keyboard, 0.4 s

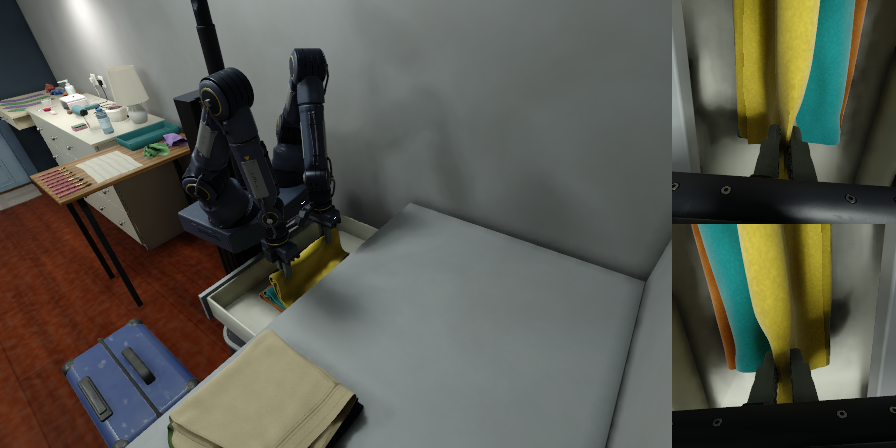R -208 743 804, 3 100 -2, 76 -3 -65, 12. L -89 736 953, 2 100 -2, -76 3 65, 7. Base. Camera 1600, -4 58 81, 100 8 0

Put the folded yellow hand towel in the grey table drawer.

R> a16 f29 w14 i1 j1 x4 L> a18 f29 w15 i1 j2 x3
